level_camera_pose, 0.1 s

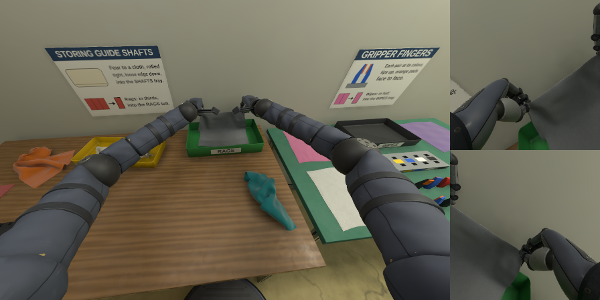R 94 397 692, -12 86 49, -15 -50 85, 0, tips 17 53 120, 22 59 127, 4 49 125, -13 47 122, -27 49 109. L -121 397 671, 2 87 50, 3 50 -87, 0, tips 17 -50 121, 22 -60 127, 4 -48 123, -13 -48 121, -28 -50 109. Base. Head 0 44. Camera 1368, 0 70 72, 100 0 0
R524599423488586549485450585000t500500500i500500500m500500500r500500500l500500500 L470599418502587550503550413000t500500500i500500500m500500500r500500500l500500500 B500500500 E500500

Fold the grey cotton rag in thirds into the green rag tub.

R524602419t499500500i498487496m501499499 L470602413502587550503550413000t499498499i499515495m500499500
